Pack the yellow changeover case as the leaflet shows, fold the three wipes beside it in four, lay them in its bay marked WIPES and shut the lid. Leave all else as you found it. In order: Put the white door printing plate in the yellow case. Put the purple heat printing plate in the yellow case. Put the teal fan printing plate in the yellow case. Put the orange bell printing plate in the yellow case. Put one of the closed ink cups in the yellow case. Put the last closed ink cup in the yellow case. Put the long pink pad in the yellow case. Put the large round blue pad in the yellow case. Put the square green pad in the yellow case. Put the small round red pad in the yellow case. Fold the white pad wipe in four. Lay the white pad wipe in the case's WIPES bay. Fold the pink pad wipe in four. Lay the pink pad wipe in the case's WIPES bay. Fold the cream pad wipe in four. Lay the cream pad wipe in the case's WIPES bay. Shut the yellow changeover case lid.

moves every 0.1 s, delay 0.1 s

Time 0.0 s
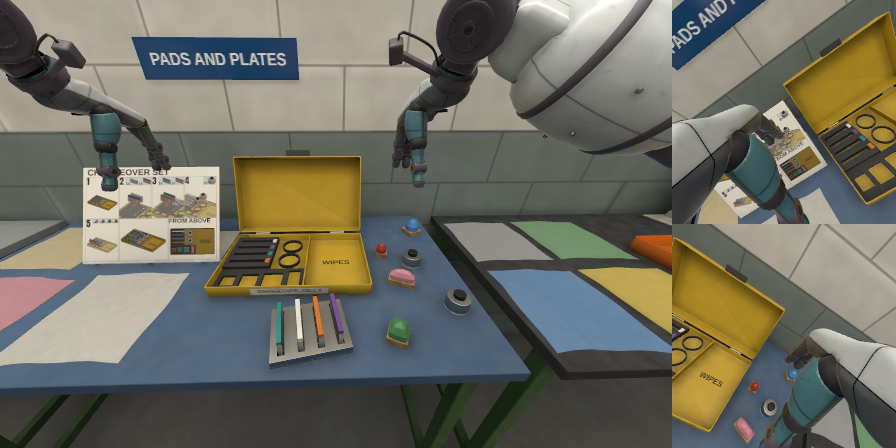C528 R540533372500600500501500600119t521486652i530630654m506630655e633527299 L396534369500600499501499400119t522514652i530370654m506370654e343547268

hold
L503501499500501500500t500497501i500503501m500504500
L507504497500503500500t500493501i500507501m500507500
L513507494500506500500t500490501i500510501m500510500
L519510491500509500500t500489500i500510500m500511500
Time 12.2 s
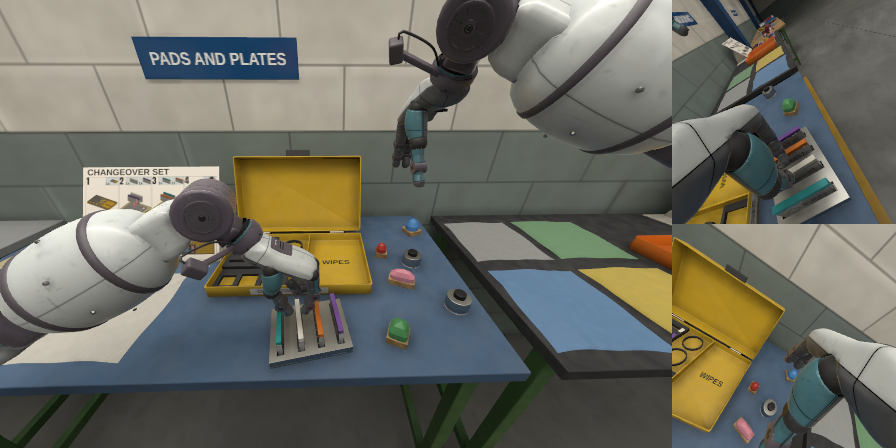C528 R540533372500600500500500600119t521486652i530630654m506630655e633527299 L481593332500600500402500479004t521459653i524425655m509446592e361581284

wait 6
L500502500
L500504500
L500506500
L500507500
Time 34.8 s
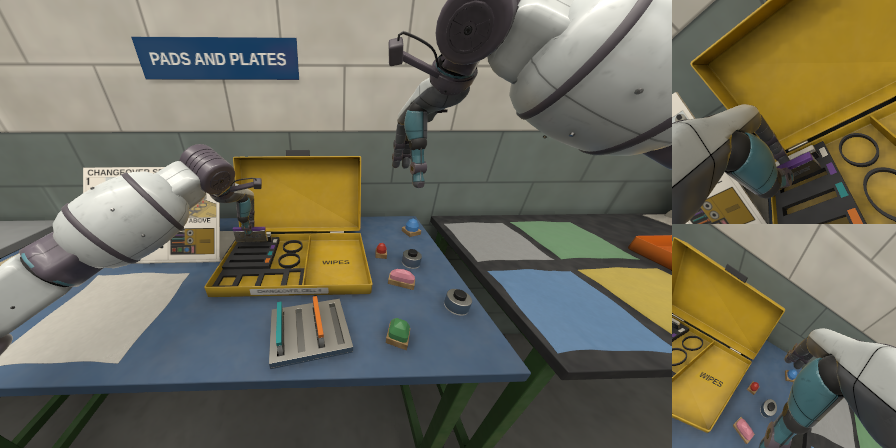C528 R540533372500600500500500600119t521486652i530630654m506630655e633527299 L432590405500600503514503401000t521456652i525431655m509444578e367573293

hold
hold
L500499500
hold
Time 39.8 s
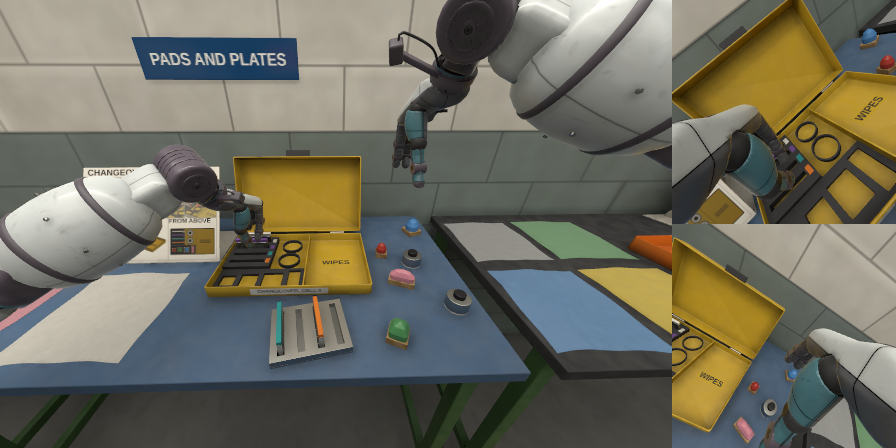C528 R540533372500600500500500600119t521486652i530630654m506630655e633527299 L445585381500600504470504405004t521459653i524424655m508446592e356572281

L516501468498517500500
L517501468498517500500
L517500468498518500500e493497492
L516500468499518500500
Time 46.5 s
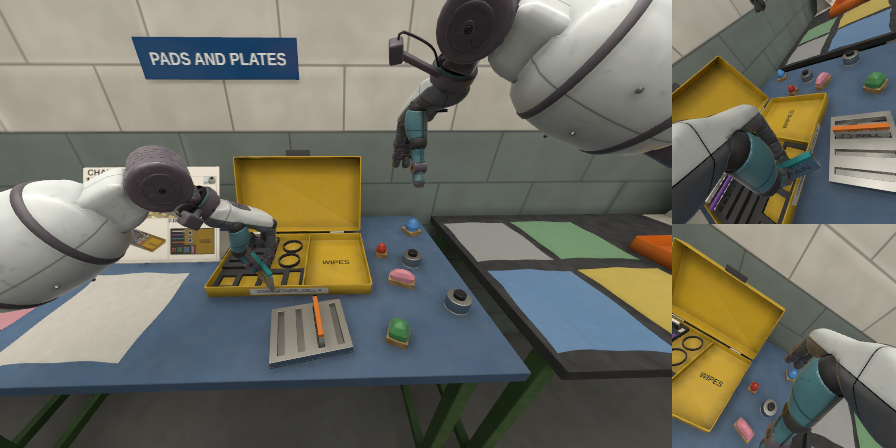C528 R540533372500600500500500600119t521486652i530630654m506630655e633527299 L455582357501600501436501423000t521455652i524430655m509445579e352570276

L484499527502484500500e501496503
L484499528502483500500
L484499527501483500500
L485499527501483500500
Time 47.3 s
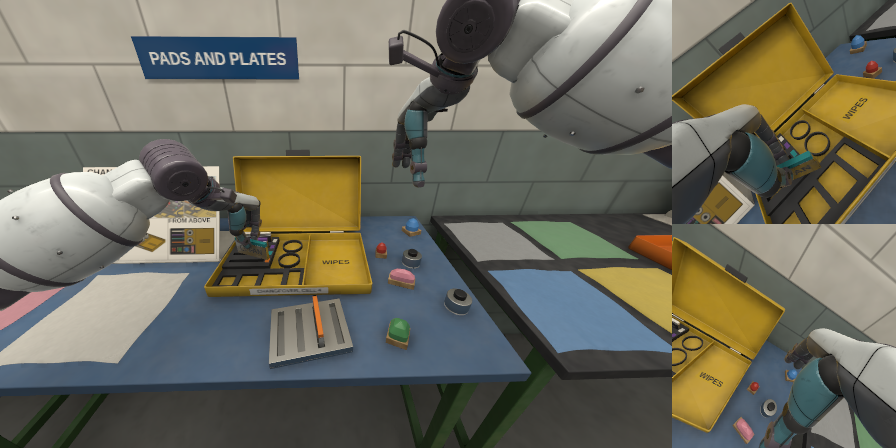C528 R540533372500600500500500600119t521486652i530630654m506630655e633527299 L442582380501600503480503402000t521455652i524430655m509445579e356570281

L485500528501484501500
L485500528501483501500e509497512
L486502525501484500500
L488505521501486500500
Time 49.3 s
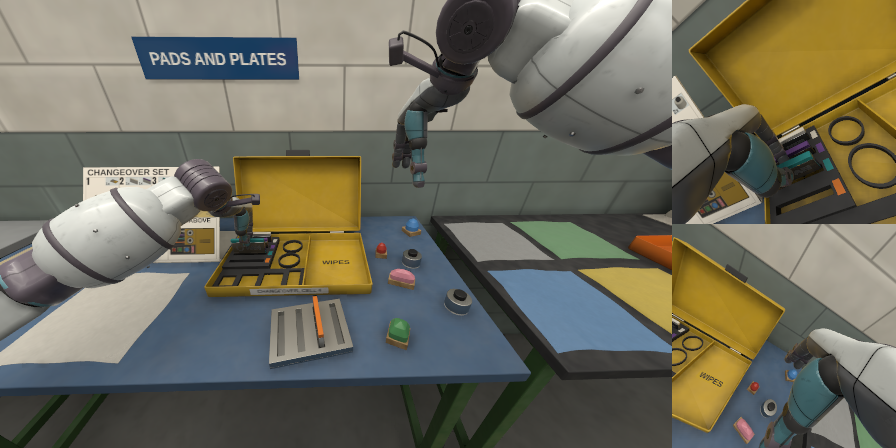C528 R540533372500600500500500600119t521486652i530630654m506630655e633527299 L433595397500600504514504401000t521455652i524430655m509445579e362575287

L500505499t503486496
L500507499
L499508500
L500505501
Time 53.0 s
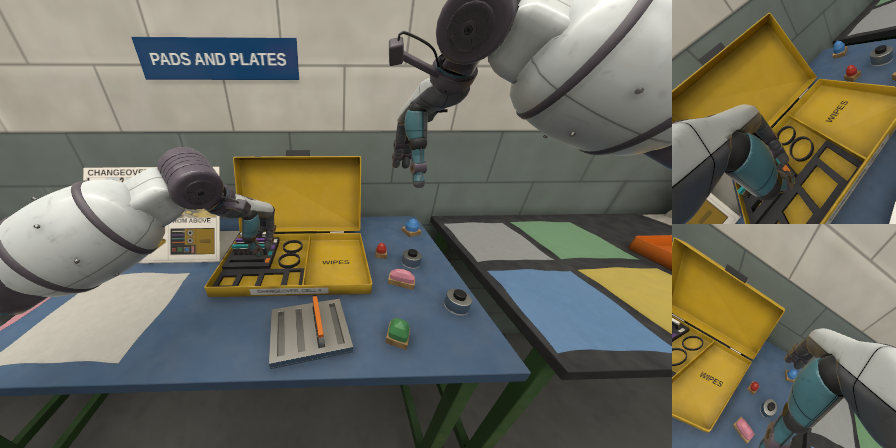C528 R540533372500600499500501600119t521486652i530630654m506630655e633527299 L454586373500600503464503407004t521460653i524425655m509446593e358572283

L525500474499517499500
L525500474499517500500
L525500474499518500500e502499503
L525501474499518500500
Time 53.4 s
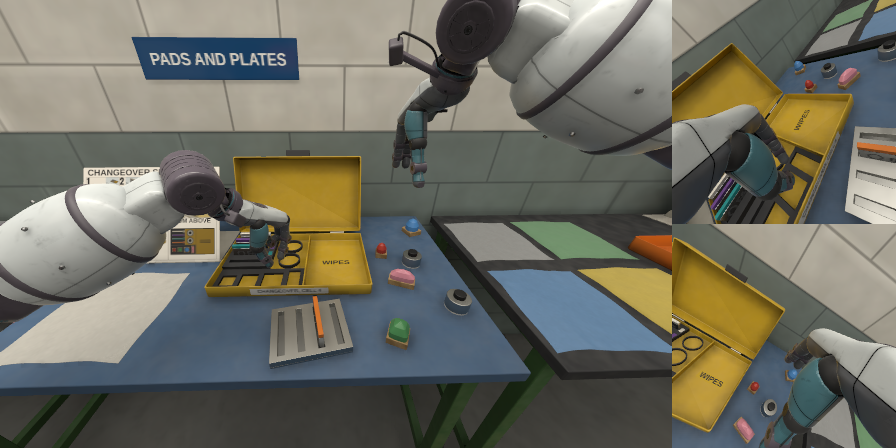C528 R540533372500600500500500600119t521486652i530630654m506630655e633527299 L466585361500600503439502421004t521460653i524425655m509446593e358573284

L525500474499517500500
L525500474499517500500
L525500474498517500500
L525500474498518500500
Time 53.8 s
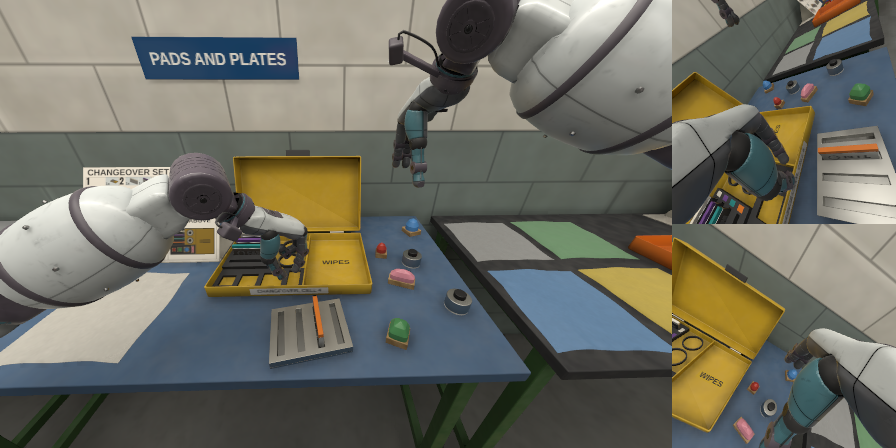C528 R540533372500600500500500600119t521486652i530630654m506630655e633527299 L475585351500600502423501436004t521460653i524425655m509446593e360574286

L525499474499518500500
L524500474499517500500
L524502475499516500500
L521506478499515500500
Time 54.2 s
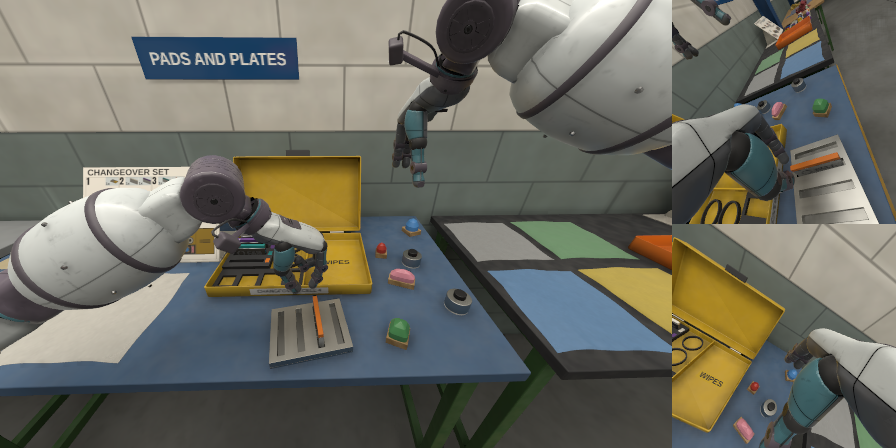C528 R540533372500600500500500600119t521486652i530630654m506630655e633527299 L485585340500600501409500458004t521460653i524425655m509446593e364575290

L515514485499510500500
L508520492499506500500
L503520497
L501516499e497505495
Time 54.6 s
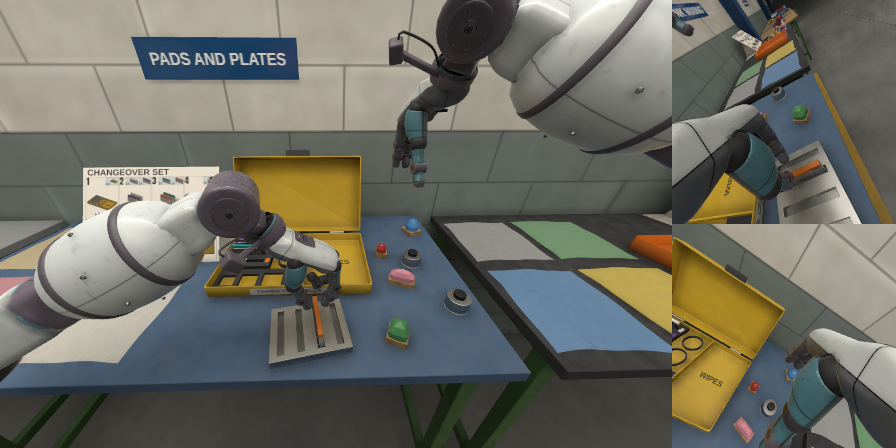C528 R540533372500600500500500600119t521486652i530630654m506630655e633527299 L491591334500600500404500471004t521460653i524425655m509446593e368579292

hold
L500503500
hold
hold
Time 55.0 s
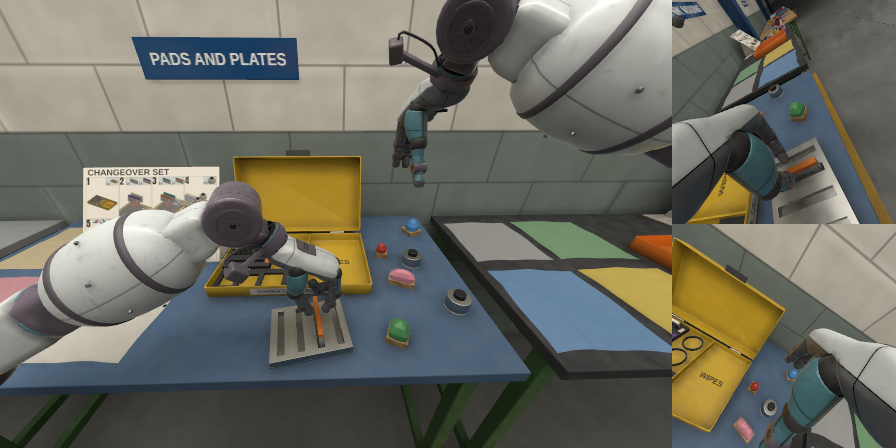C528 R540533372500600500500500600119t521486652i530630654m506630655e633527299 L491595334500600500404500471004t521460653i524425655m509446593e367581291

L500501500
L500503500
L500506500
L500508500
L499509500
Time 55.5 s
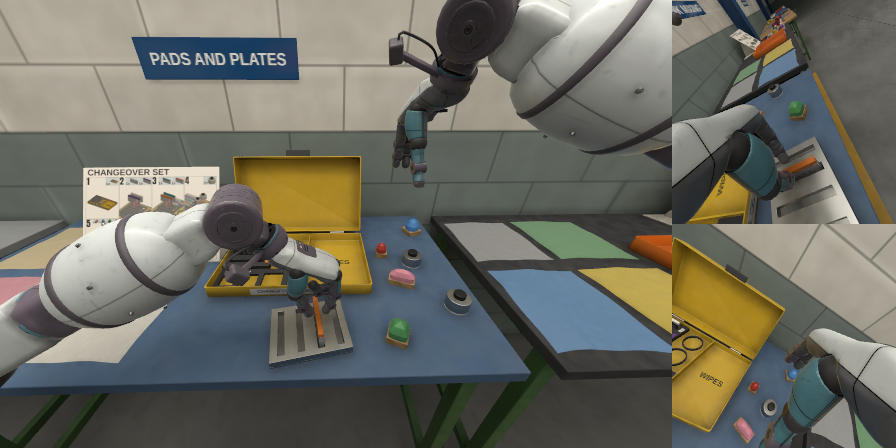C528 R540533372500600500500500600119t521486652i530630654m506630655e633527299 L491596334500600500404500471004t521460653i524425655m509446593e367581290

L499509500
L500507500
L500504500
L500502500
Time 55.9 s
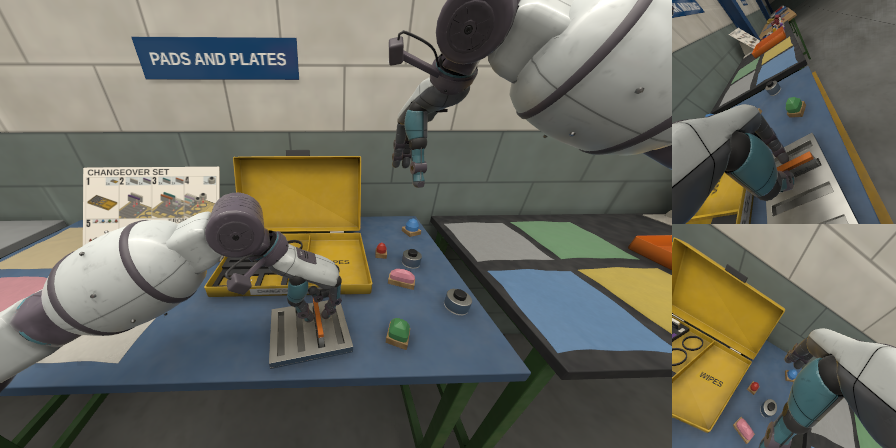C528 R540533372500600500500500600119t521486652i530630654m506630655e633527299 L491600334500600500404500471004t521460653i524425655m509446593e367583289

hold
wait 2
Lt500498500i500503500
Lt500496500i500504500
Li500505500
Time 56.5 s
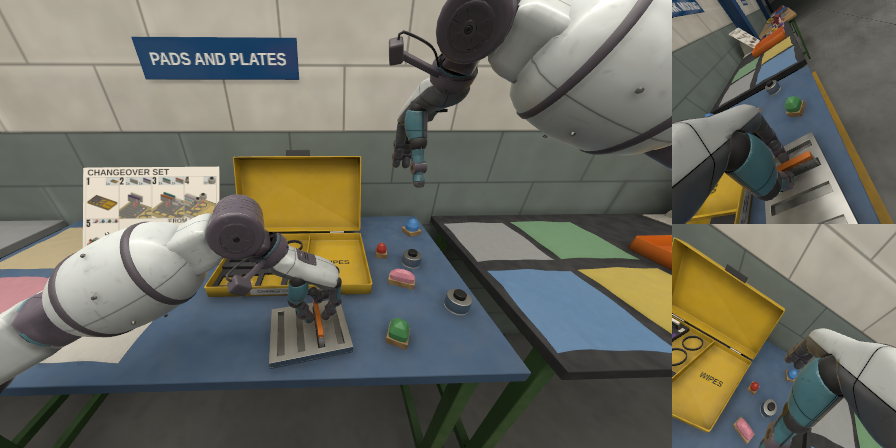C528 R540533372500600500500500600119t521486652i530630654m506630655e633527299 L491600334500600500404500471004t521460653i524425655m509446593e367583289

Lt500496500i500505500
Lt500499500i500503500
Lt500496499i501505498m500500499
Lt501490497i502511496m500501496
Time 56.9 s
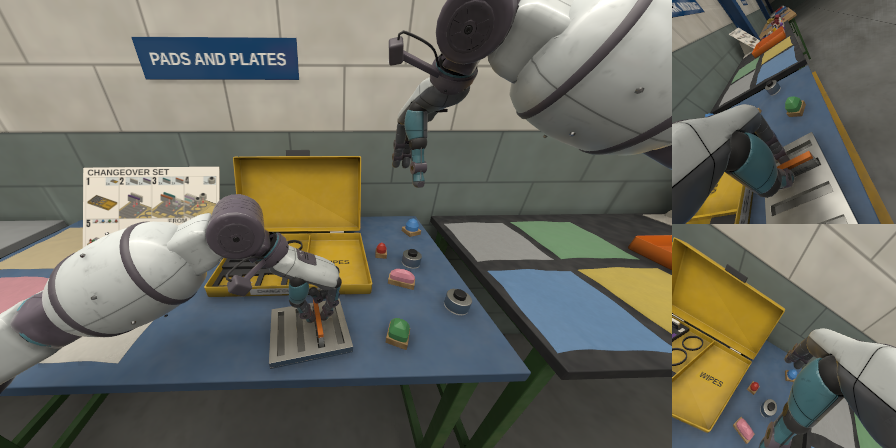C528 R540533372500600500500500600119t521486652i530630654m506630655e633527299 L491600334500600500404500471000t521457653i524429656m509446593e367583289

Lt502484495i503515494
Lm500500496
Li502515494m500500496
Lt501485495m500500496
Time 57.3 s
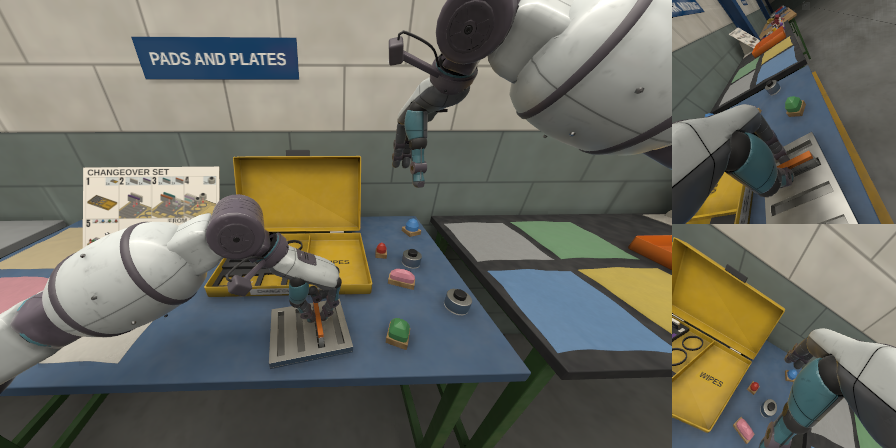C528 R540533372500600500500500600119t521486652i530630654m506630655e633527299 L491600334500600500404500471000t522455653i525430655m509446589e367583289

Lm500500496
Lm500500496
L500499500
L500497500t502485495m500500496
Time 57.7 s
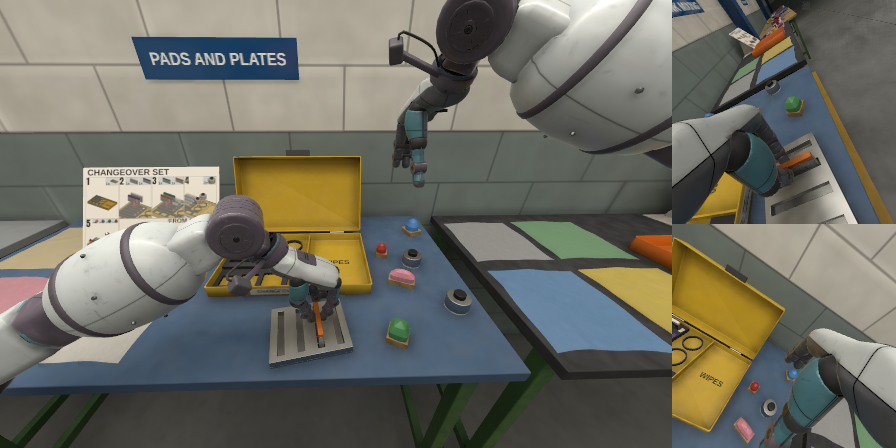C528 R540533372500600500500500600119t521486652i530630654m506630655e633527299 L491600334500600500404500471000t521455653i524430654m509446583e367583289

L500494500
L500492500
L500488500m500499498
L500479500
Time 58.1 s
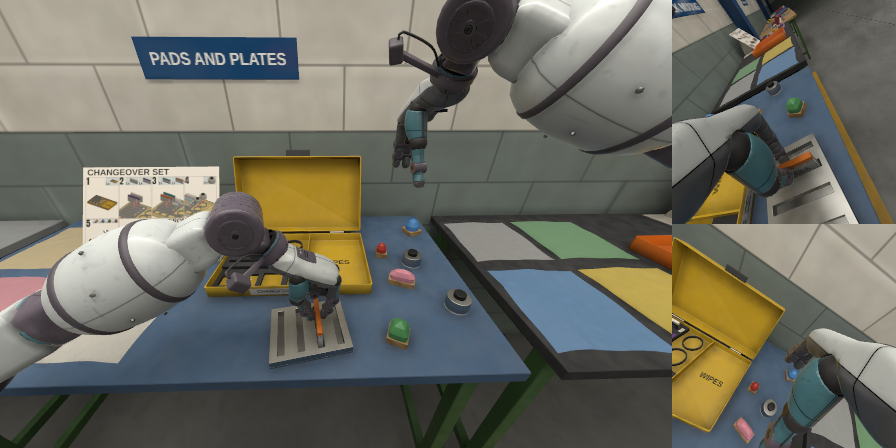C528 R540533372500600500500500600119t521486652i530630654m506630655e633527299 L491598334500600500404500471000t521455653i524430654m509446580e367583289

L500472500
L500468500
L496472503500497500500
L491478509500493500500
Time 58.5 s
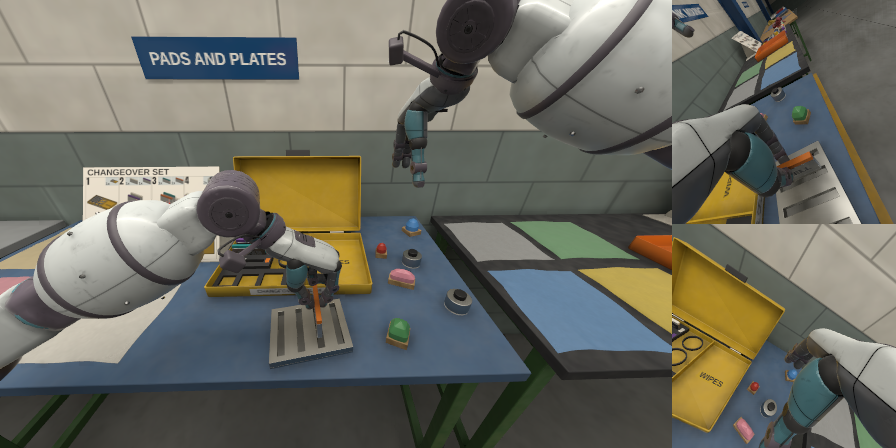C528 R540533372500600500500500600119t521486652i530630654m506630655e633527299 L491588334500600500404500471000t521455653i524430654m509445579e368578292

L485487514500490500500
L480493518500487499500
L477498521500484499500e485493487
L476500521501483500500
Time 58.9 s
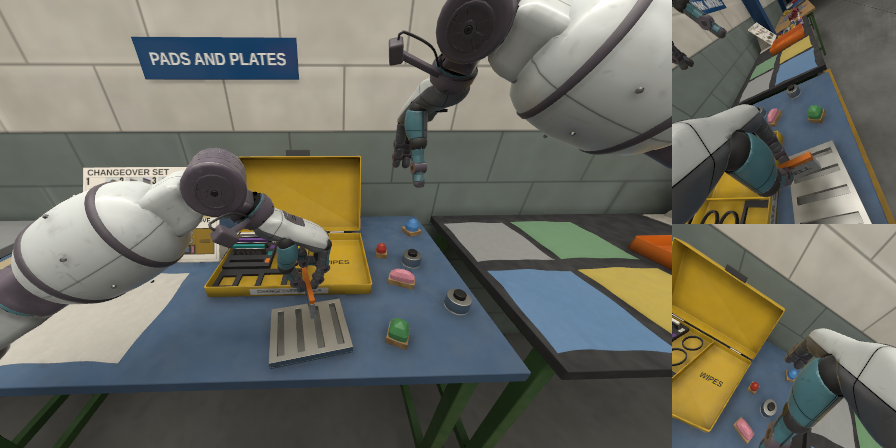C528 R540533372500600500500500600119t521486652i530630654m506630655e633527299 L484582341501600500411501455000t521455653i524430654m509445579e364574290

L476499521501483500500
L477499522501484500500
L476499522501483500500
L476500522501483500500
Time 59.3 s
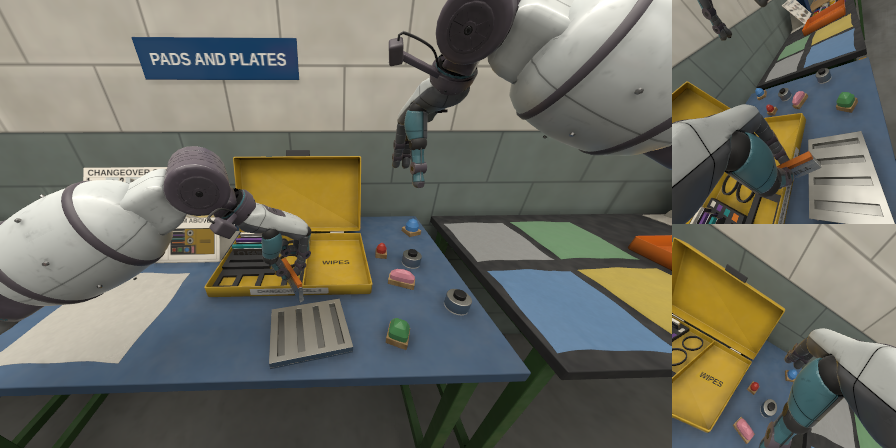C528 R540533372500600500500500600119t521486652i530630654m506630655e633527299 L475582349501600501423501437000t521455653i524430654m509445579e360572286

L476499521501484500500
L477499521501484500500
L477499522501483500500
L477499522501483500500
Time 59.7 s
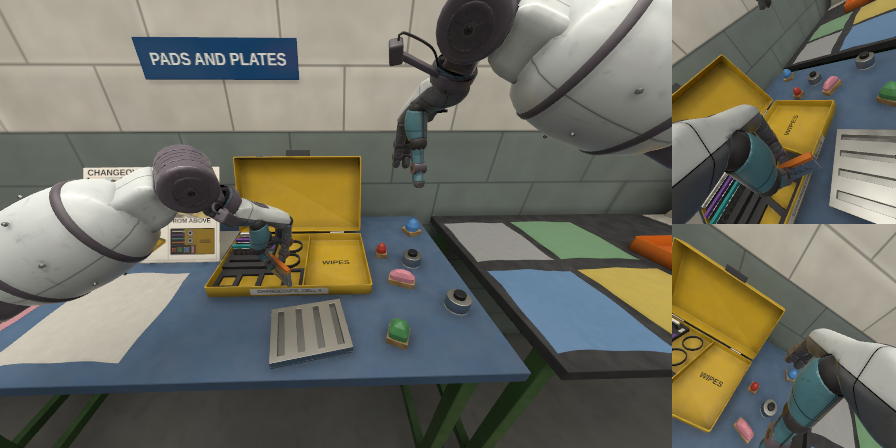C528 R540533372500600500500500600119t521486652i530630654m506630655e633527299 L463583359501600502443502418000t521455653i524430654m509445579e357571282

L476499522501483500500
L476499521501483500500e496495497
L476499521501484500500e498495499
L477499522501484500500e499497500
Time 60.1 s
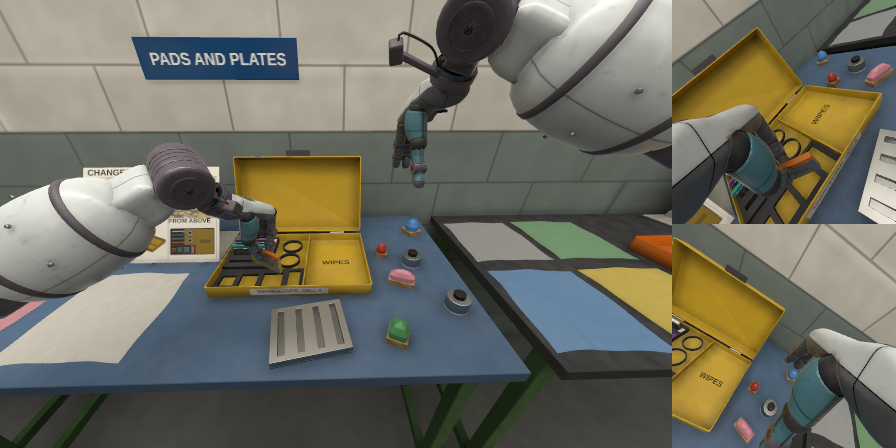C528 R540533372500600500500500600119t521486652i530630654m506630655e633527299 L453583369501600502465502406000t521455653i524430654m509445579e355570281

L477499522501483500500e501498502
L477499522501483501500
L477499522501484501500
L478499521501484500500
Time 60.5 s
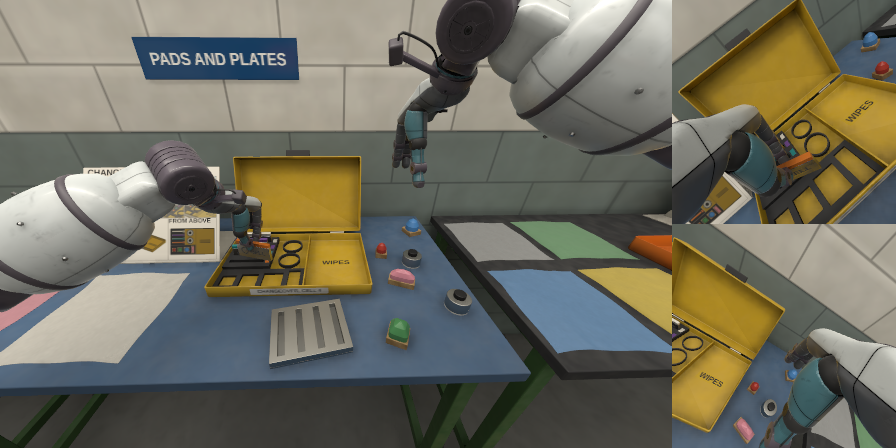C528 R540533372500600500500500600119t521486652i530630654m506630655e633527299 L444583377501600503486503401000t521455653i524430654m509445579e356570282

L479501520501484500500
L481505517501486500500
L487512512501490501500
L493518507501495501500
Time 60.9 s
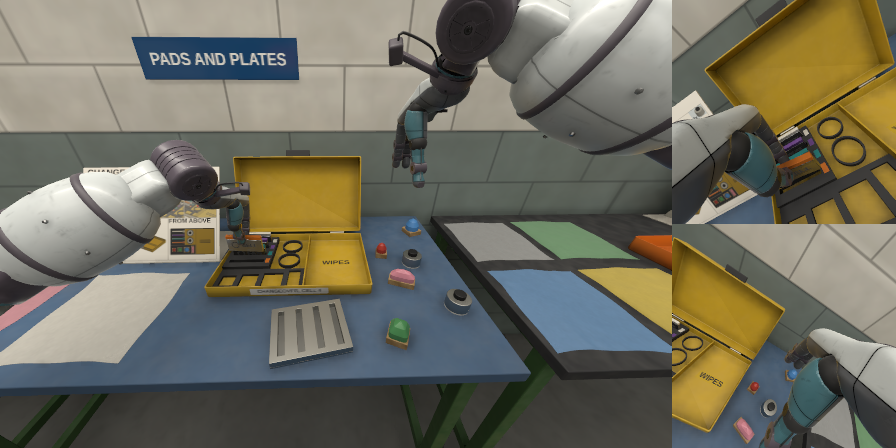C528 R540533372500600500500500600119t521486652i530630654m506630655e633527299 L434585386500600504511504401000t521455653i524430654m509445579e357571283

L498519503
L500515500e498503496
L500509500
Lt503485495i502515495m500499500
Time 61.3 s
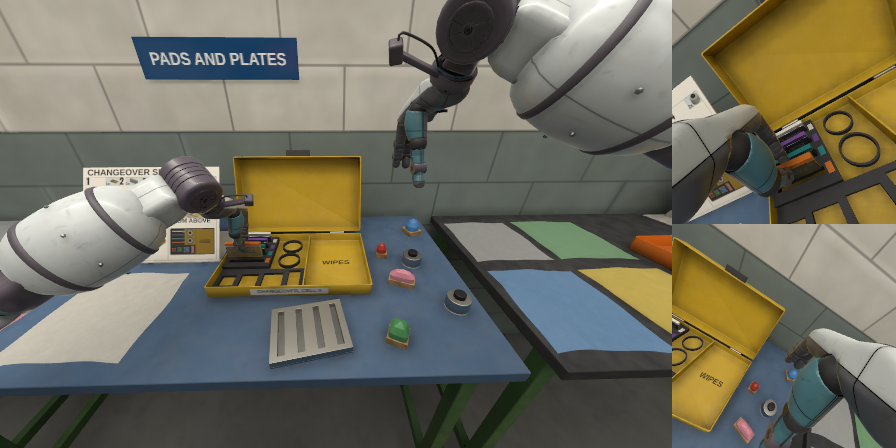C528 R540533372500600500500500600119t521486652i530630654m506630655e633527299 L433592387500600504513504401000t521455653i524430654m509445579e357573282

hold
hold
L500500499500499500500
hold
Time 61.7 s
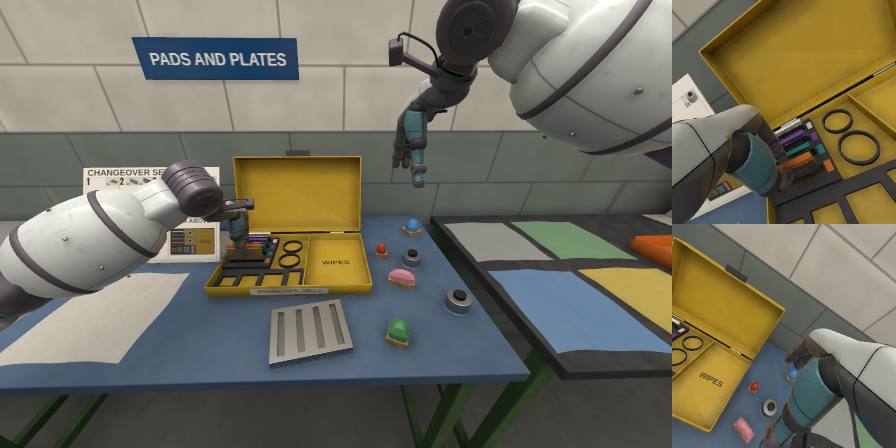C528 R540533372500600500500500600119t521486652i530630654m506630655e633527299 L433593388499600504513504401000t521455653i524430655m509444579e357573282

L500502500499499499500
L500503501499499499500
L500505500
L500505500500499500500
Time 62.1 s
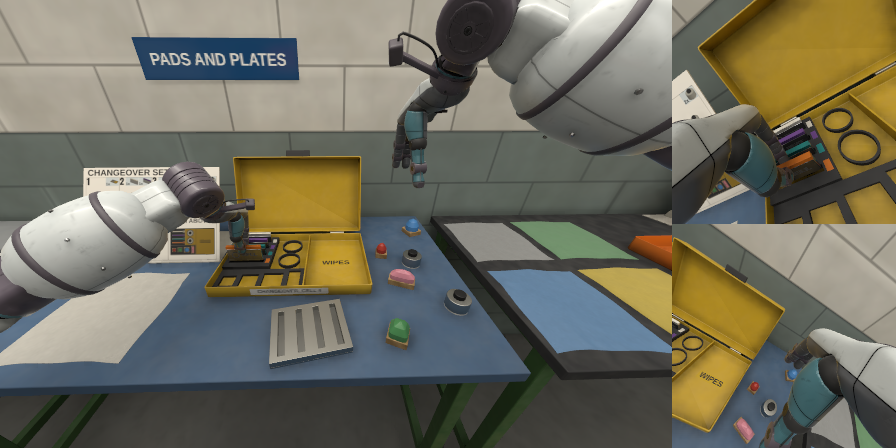C528 R540533372500600500500500600119t521486652i530630654m506630655e633527299 L433594388500600503514503401000t521455653i524430655m509444579e357574282

L500505500
L500504500
L500504500
L500505500
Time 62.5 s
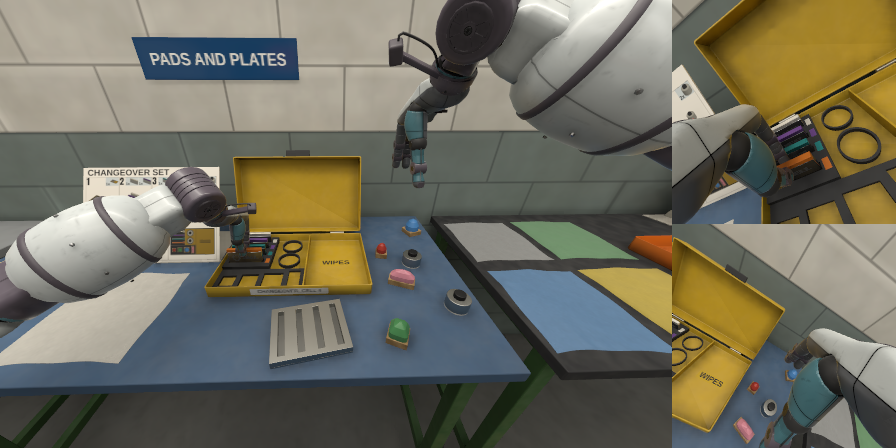C528 R540533372500600500500500600119t521486652i530630654m506630655e633527299 L433597388500600503515503401000t521455653i524430655m509444579e357575282

L500505500
L500504500
L500502500
L500501499
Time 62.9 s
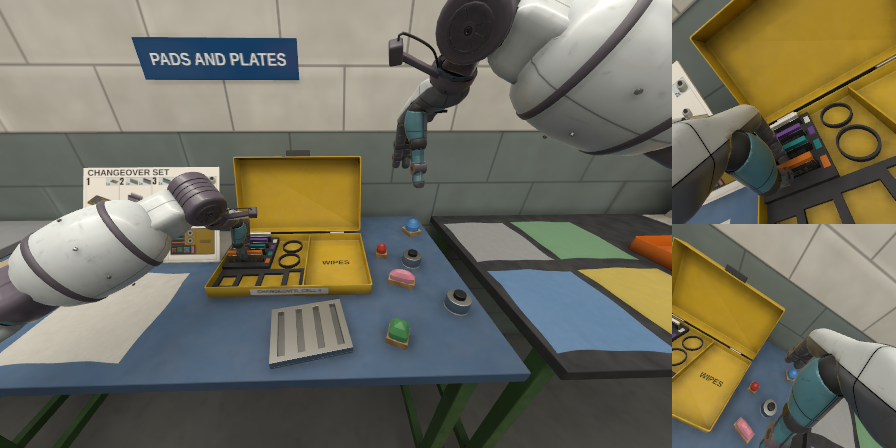C528 R540533372500600500500500600119t521486652i530630654m506630655e633527299 L433599388500600503515503401000t521455653i524430655m509444579e357576281

L500500499
hold
hold
L500500499t502492498i501508498
Lt500501500i500501500
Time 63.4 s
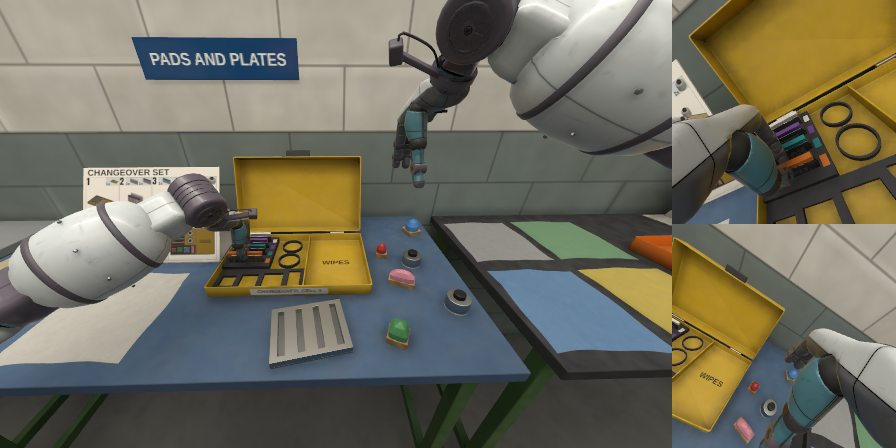C528 R540533372500600500500500600119t521486652i530630654m506630655e633527299 L433600388500600503515503401000t521455653i524430655m509444579e357576281

L500499498i500499500
L500499498t500501500
L500499498i500499500
L500498499t500501500
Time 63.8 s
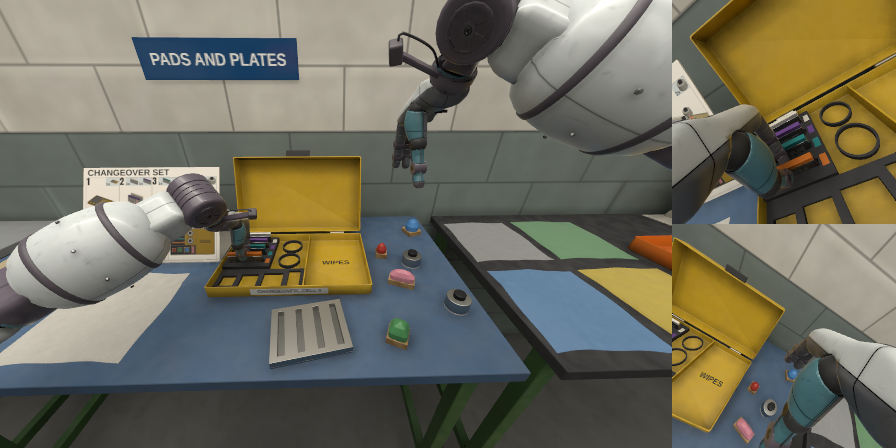C528 R540533372500600500500500600119t521486652i530630654m506630655e633527299 L433599387500600503515503401000t521457653i524428655m509444579e357576281

L500495500t500503499i499497499
L500492500
L500494500
Lt501500500i500499500m500500501
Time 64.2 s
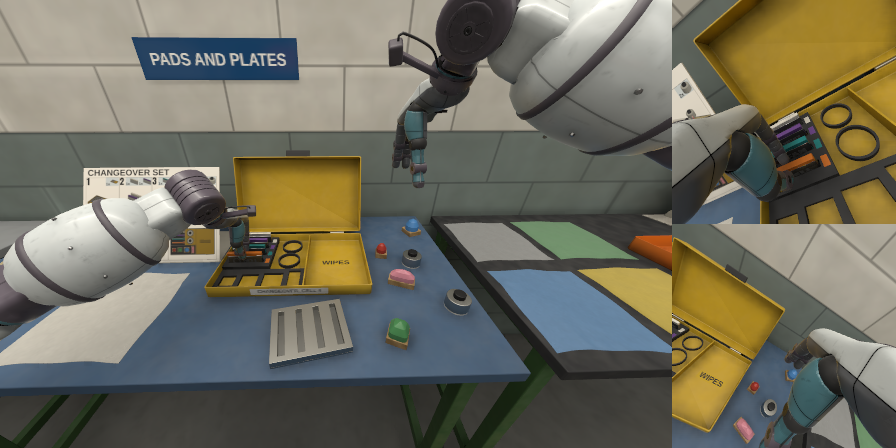C528 R540533372500600500500500600119t521486652i530630654m506630655e633527299 L433597387500600503515503401005t521459652i524425654m509444579e357575281

Lt500499501
hold
hold
R501503501500497500500t500501501i500499501m500498500 L500495499t500502500i499497500m500500502
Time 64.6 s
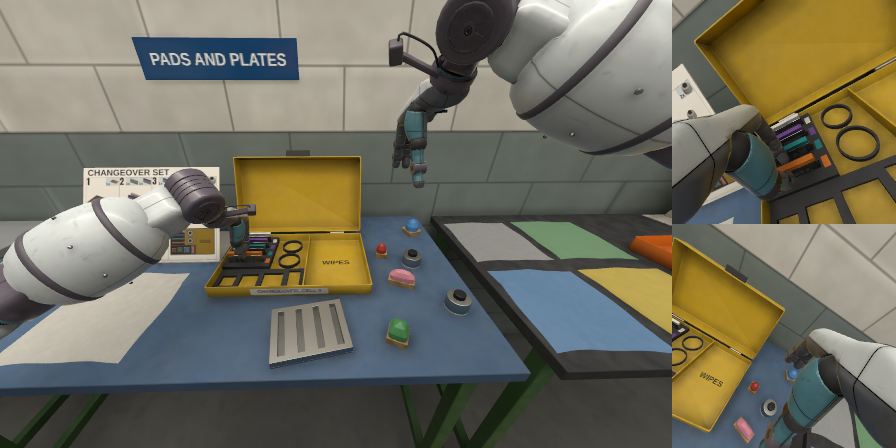C528 R540533372500600500500500600119t521486652i530630654m506630655e633527299 L433597387500600503515503401004t521459653i524425655m509444580e357575281

R503507503500494500500t500505501i500495501m500495500 L500490499t500506500i499494500m500501506
R506513505500491500500t500508501i500492501m500492500 L500484499t500510500i499490500m500502509
R508517507500488500500t500511501i500491500m500490500 L500479498t500512500i498489500e499489504
R509520509500485501500t500512501i500495499m500489500 L499475497t500512500i498489500m499499504e498487503
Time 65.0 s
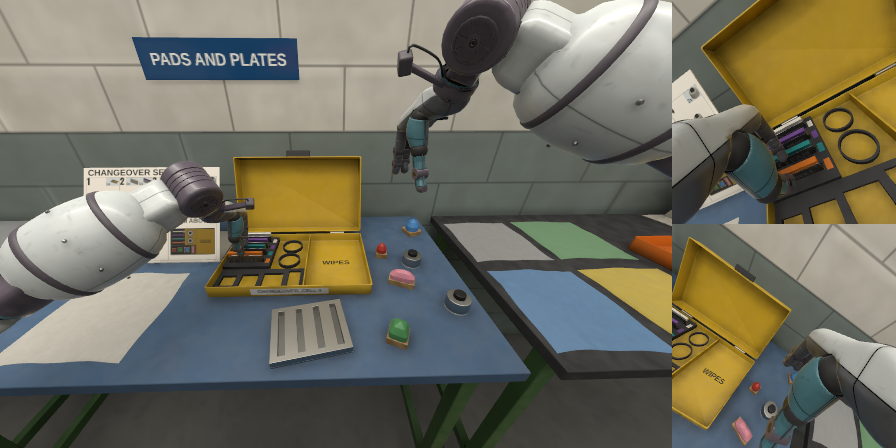C528 R542538374501600499488501599107t521493653i530619657m506622654e636531297 L433590386500600504515503401017t521468653i523415655m509446588e357572282

R509522509500483501500i500497498m500489500 L496475495499501500500t501512500i499489500m499500503
R510522509501483500500i500496499m500489500 L492479493499503500500t500512500i499489500m500500503
R509523510501483500500t500501498i500493499m500495500 L487485490500504500500m500500503
R509523510500483501500t500504499i500496500m500495500 L481489487500505500500t500505500m500500502
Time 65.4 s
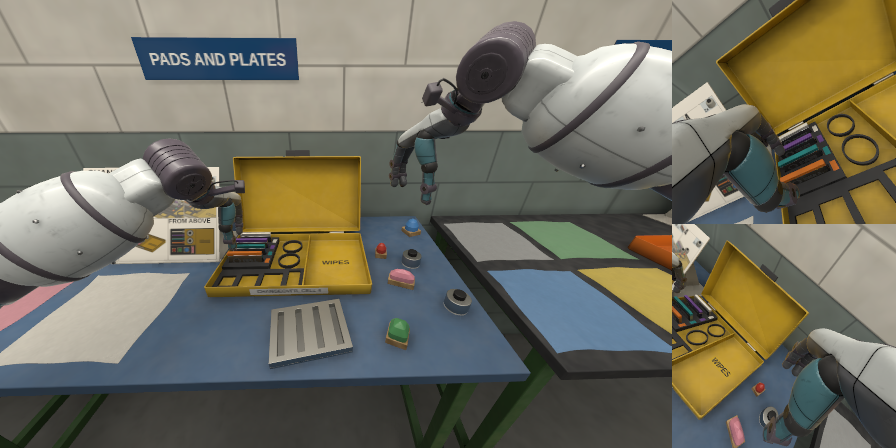C528 R545546377501600500466500594089t522503654i530614655m506610654e640537294 L430582384500600503512503401035t521480653i521403655m509446591e355569282

R509523510500483501500t500503500i500496500 L478492485499506500500
R510523509500483500500t500504500i500496500e506514494 L477494484499507500500
R510523509500483500500t499500500i500499500m500499500e505512494 L476494483499507500500
R509523510500483500500t500506500i500497500m500498500e503513496 L476495483499507500500
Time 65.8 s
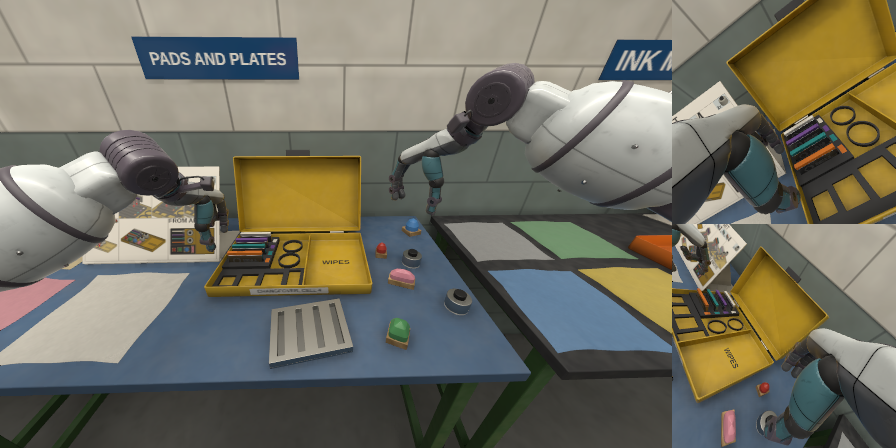C528 R550557382501600500441501580080t521507653i530608655m506607654e643545291 L420579376500600502502502400039t521483653i521401655m508446593e346565270

R509523510500482501500t500500499i500499500m500499500e501514498 L476494483500506500500
R509525510500482500500t500499500i501500500e499514501 L476496483499506500500
R510522510500483500500t500500499i500499500m500501500 L476495484499507499500
R509523509500483500500t500501500i500499500 L476495484499507499500
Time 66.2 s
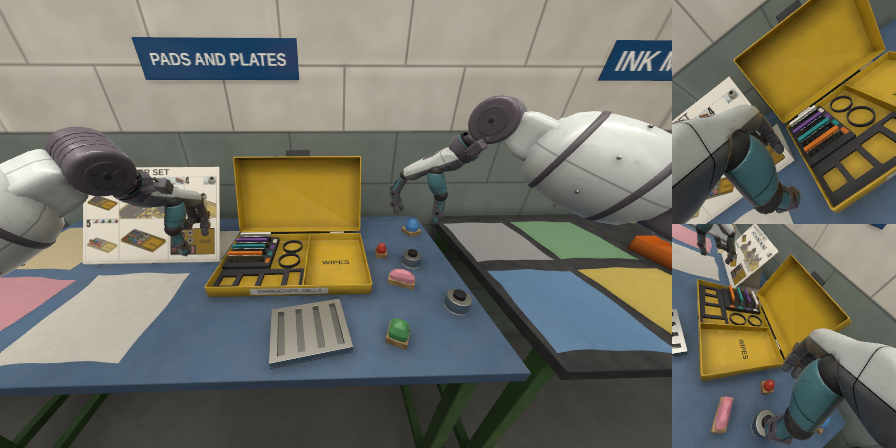C528 R554566386500600500422500562079t521507653i530607655m506606655e643551291 L410576369500600502492502400039t521483653i521401655m508446593e339561258

R509522509500483500500t500502500i500499500 L476494484499507500500
R509523509500483500500 L477494483499507500500
R509523510500483500500 L476495483499507500500
R508525509499484499500 L476495484499507500500
